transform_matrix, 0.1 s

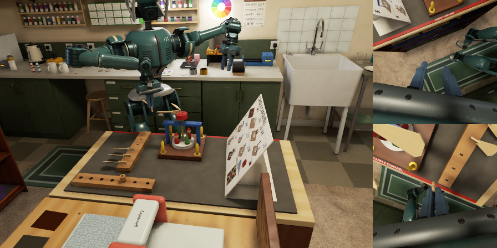R 368 -171 212, -1 2 -100, -4 -100 -2, 4. L 401 272 330, 8 -31 -95, -97 -26 0, 32. Base. Camera 1513 -604 734, -77 43 -47, 50 86 -5
right matrix: 0.999 -0.040 -0.009 0.368 -0.040 -0.999 0.018 -0.171 -0.009 -0.017 -1.000 0.212; gripper: 0.004
left matrix: 0.243 -0.967 0.081 0.401 -0.917 -0.256 -0.307 0.272 0.317 0.001 -0.948 0.330; gripper: 0.032
base: 0.000 0.000 0.000

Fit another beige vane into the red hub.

right matrix: 0.979 -0.204 -0.008 0.385 -0.204 -0.979 0.027 -0.158 -0.014 -0.025 -1.000 0.225; gripper: 0.000
left matrix: 0.243 -0.967 0.081 0.401 -0.916 -0.256 -0.307 0.272 0.318 0.001 -0.948 0.330
